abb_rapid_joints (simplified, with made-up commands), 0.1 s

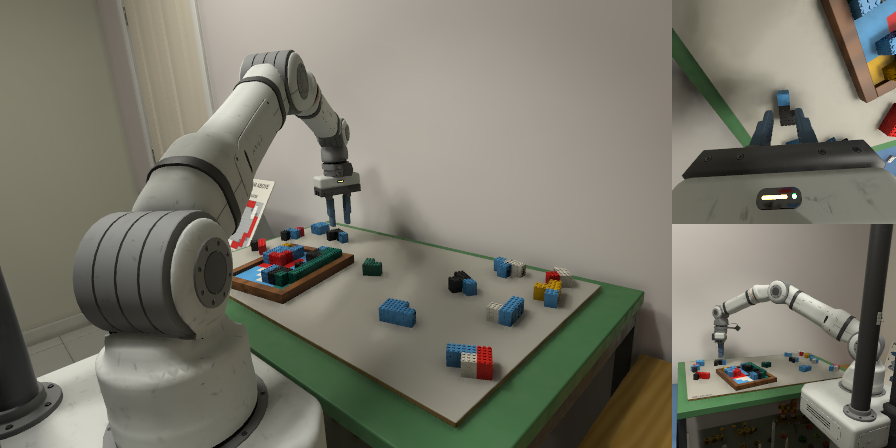R joints -34 58 55 0 67 -37, 650 403 64, -1 0 -100, -95 32 1, 31. Torso joints 553. Base. Camera -61 -403 363, 63 73 -27, 74 -67 -8
MoveAbsJ [-34.3,58.4,54.7,0.2,67.2,-36.9], v10, fine, tool0;
g_MoveTo 30.5;
Set_torso [552.8];
Set_base [0.0,0.0,0.0];

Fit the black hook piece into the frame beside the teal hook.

MoveAbsJ [-34.3,58.9,55.0,0.1,66.4,-36.7], v20, fine, tool0;
Set_base [0.1,0.0,0.0];
